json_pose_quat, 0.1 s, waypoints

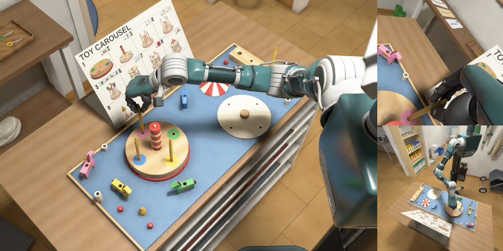R 527 -387 191, 5 0 -100, 97 -25 5, 2, tips 15 38 124, 24 55 125, 7 54 125, -10 41 60, -21 41 55. Base. Camera 392 365 1193, -1 -56 -83, -100 2 1
{"arm": {"position": [0.527, -0.387, 0.191], "rotation": [0.016, 0.789, 0.614, 0.021], "gripper": 0.002, "thumb": [0.015, 0.038, 0.124], "index": [0.024, 0.055, 0.125], "middle": [0.007, 0.054, 0.125], "ring": [-0.010, 0.041, 0.060], "little": [-0.021, 0.041, 0.055]}, "base": [0.000, 0.000, 0.000]}

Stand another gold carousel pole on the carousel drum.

{"arm": {"position": [0.527, -0.389, 0.188], "rotation": [0.012, 0.789, 0.614, 0.014], "gripper": 0.000, "thumb": [0.015, 0.043, 0.123], "index": [0.023, 0.052, 0.123], "middle": [0.007, 0.051, 0.124], "ring": [-0.011, 0.042, 0.060]}, "base": [0.000, 0.000, 0.001]}
